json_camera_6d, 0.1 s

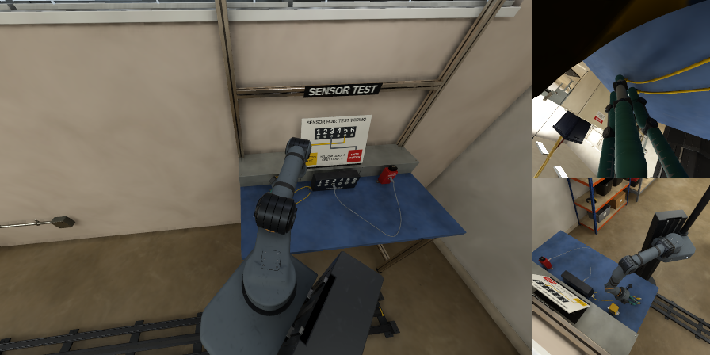R -21 171 1008, -63 72 30, 63 24 74, 24. Base. Camera 892, 0 -68 -73
{"arm": {"position": [-0.021, 0.171, 1.008], "rotation": [-0.460, -0.647, 0.607, 0.630, 0.244, 0.737], "gripper": 0.024}, "base": [0.000, 0.000, 0.000]}

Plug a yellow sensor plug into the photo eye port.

{"arm": {"position": [-0.032, 0.186, 1.010], "rotation": [-0.450, -0.651, 0.611, 0.632, 0.251, 0.733], "gripper": 0.024}, "base": [0.000, 0.000, 0.000]}
